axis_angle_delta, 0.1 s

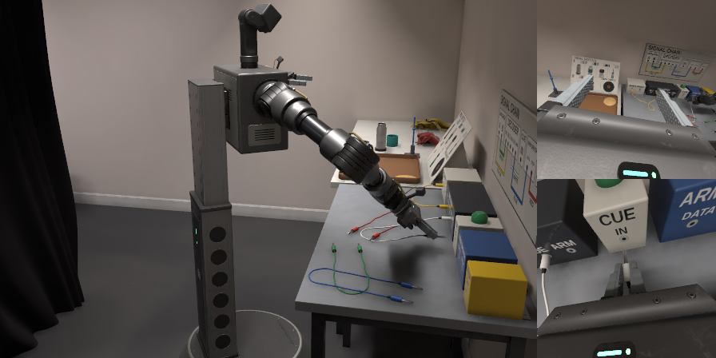R 495 -523 876, 65 -40 -65, -52 -85 0, 12. L 421 354 1272, 81 -59 -7, -59 -81 -7, 110. Base. Camera -487 -1811 1551, 30 91 -30, 95 -32 -2

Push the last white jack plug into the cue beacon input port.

right position: 0.2 -0.2 -0.2; rotation: 0.00 0.00 -1.00 1.5; gripper: 0.0
left position: 0.0 0.0 0.0
base: 0.0 0.0 0.0
